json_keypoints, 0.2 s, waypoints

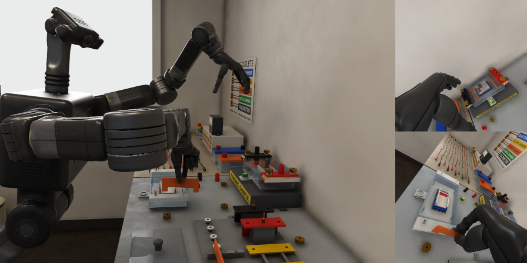R 393 -40 124, 0 0 -100, 33 94 0, 0, tips 15 38 124, 23 50 126, 6 54 125, -10 43 56, -22 42 51. L 587 144 387, 0 0 -100, -100 0 0, 96, tips 15 12 123, 21 -106 124, 4 -106 125, -13 -107 122, -28 -104 102. Base. Camera 326 -903 442, 13 97 -19, 99 -13 3
{"right": {"points": [392.5, -40.6, 243.8, 389.6, -49.6, 123.8, 396.2, -30.7, 123.9], "thumb": [14.5, 37.5, 124.4], "index": [23.3, 50.3, 125.6], "middle": [6.1, 54.0, 124.7], "ring": [-10.3, 42.8, 55.5], "little": [-22.1, 42.3, 50.8]}, "left": {"points": [587.0, 144.0, 507.1, 529.1, 144.2, 387.1, 645.1, 144.2, 387.2], "thumb": [15.1, 12.0, 123.1], "index": [21.1, -105.7, 124.2], "middle": [4.0, -106.2, 125.3], "ring": [-12.5, -106.9, 121.5], "little": [-28.1, -104.4, 102.2]}, "base": [0.0, 0.0, 0.000]}

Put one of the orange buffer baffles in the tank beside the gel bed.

{"right": {"points": [362.2, 28.9, 244.4, 361.7, 18.6, 124.4, 362.4, 39.0, 124.4], "thumb": [18.1, 50.6, 120.3], "index": [22.3, 47.4, 123.9], "middle": [5.6, 50.7, 123.2], "ring": [-10.7, 42.3, 56.0], "little": [-21.7, 42.2, 50.8]}, "left": {"points": [587.3, 144.9, 506.0, 529.1, 144.9, 386.1, 645.1, 144.9, 385.9]}, "base": [0.5, 0.1, 0.001]}
